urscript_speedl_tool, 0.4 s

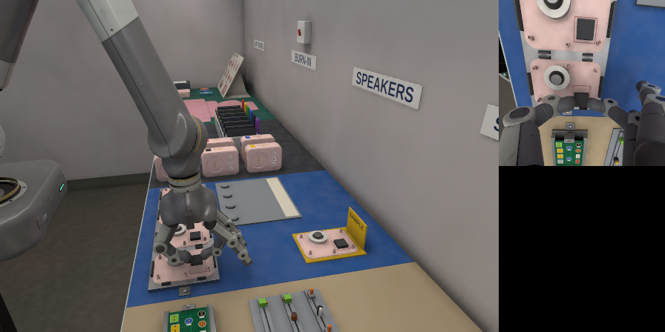R -123 468 562, 3 100 1, 98 -4 20, 18, tips 0 -23 158, 30 102 173, 0 19 160, -30 103 172. Base. Camera 1307, -1 41 91, 100 2 0

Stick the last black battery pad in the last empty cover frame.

speedl(in_tool([0.002, 0.000, 0.019, 0.00, 0.00, 0.00]), a=5)
rq_move(249)
set_thumb([0.000, 0.000, 0.000])
set_index([0.000, 0.003, -0.001])
set_middle([0.000, 0.000, 0.000])
set_ring([0.000, 0.000, 0.000])
set_base([0.000, 0.000, 0.000])
